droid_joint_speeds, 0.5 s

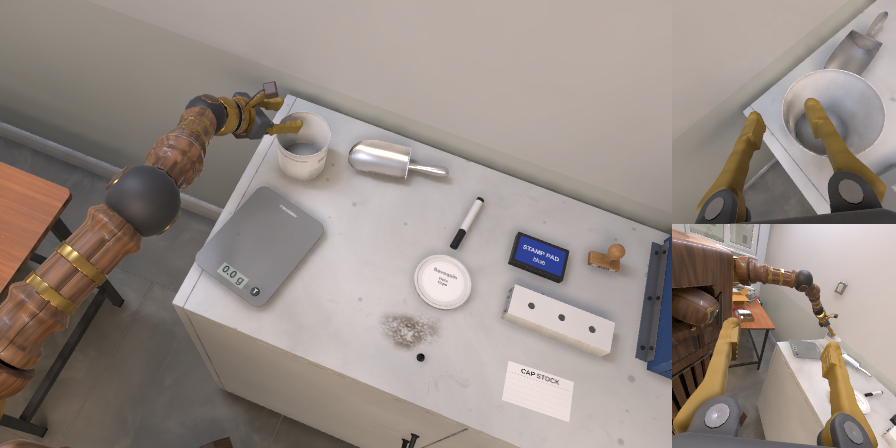R joints 144 20 9 102 -124 88 -136, 407 -94 372, -32 95 -7, 95 32 2, 100. L joints 104 24 -41 60 119 -40 76, 623 646 114, 78 19 -59, 24 -97 0, 51. Torso joints 481. Camera 363 -16 1064, 24 38 -89, 91 -40 8

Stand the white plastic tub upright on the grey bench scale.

[0.00, 0.00, 0.00, 0.00, 0.00, 0.00, 0.00, 0.00, -0.07, 0.02, 0.03, -0.08, 0.01, 0.02, 0.02, 0.49, 0.000]
